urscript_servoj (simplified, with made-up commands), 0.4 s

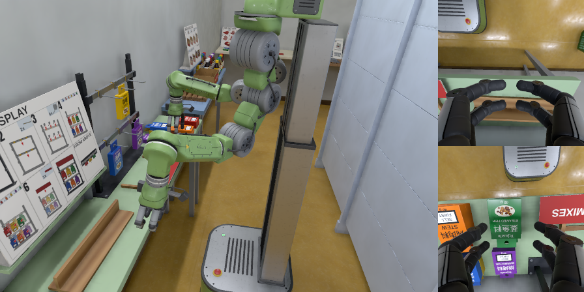R joints 0 -33 73 62 45 -125 -44, 433 -192 90, 1 1 -100, 2 100 1, 79, tips 19 -48 146, 18 48 147, -18 48 147, -18 -48 147. L joints 55 -24 55 80 57 -133 -94, 322 482 112, 17 0 -99, 0 100 0, 15, tips 18 15 130, 18 -15 131, -18 -15 131, -18 16 131. Torso joints 740. Base. Camera 75 1075 698, 9 -88 -47, -99 -14 6
right: servoj([-0.0033, -0.5841, 1.2736, 1.0751, 0.7801, -2.1818, -0.7750])
right: rq_move(95)
right: set_thumb([0.019, -0.048, 0.146])
right: set_index([0.018, 0.048, 0.147])
right: set_middle([-0.018, 0.048, 0.147])
right: set_ring([-0.018, -0.048, 0.147])
left: servoj([0.9631, -0.4225, 0.9568, 1.3977, 0.9960, -2.3126, -1.6418])
left: rq_move(225)
left: set_thumb([0.018, 0.015, 0.130])
left: set_index([0.018, -0.015, 0.131])
left: set_middle([-0.018, -0.015, 0.131])
left: set_ring([-0.018, 0.016, 0.131])
set_torso([0.740])
set_base([0.000, 0.000, 0.0000])

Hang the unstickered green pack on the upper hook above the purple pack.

right: servoj([0.0208, -0.5918, 1.2602, 1.0807, 0.7668, -2.1783, -0.7994])
right: set_thumb([0.019, -0.047, 0.146])
left: servoj([0.9620, -0.4211, 0.9562, 1.3964, 0.9948, -2.3121, -1.6412])
left: rq_move(226)
set_base([0.000, 0.000, 0.0001])
